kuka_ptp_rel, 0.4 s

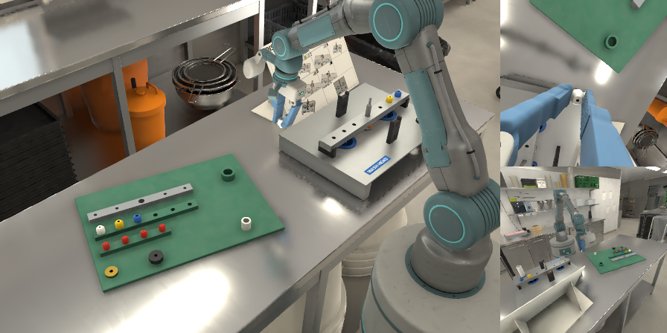R joints -11 31 95 1 48 81, 617 122 197, 11 4 -99, 94 34 11, 20. Torso joints 278. Base. Camera -457 710 1041, 70 -32 -64, -42 -91 1

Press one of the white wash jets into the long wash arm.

PTP_REL {A1 9.38, A2 -1.26, A3 -1.24, A4 1.31, A5 2.72, A6 -10.12}
GRIP(0.0)
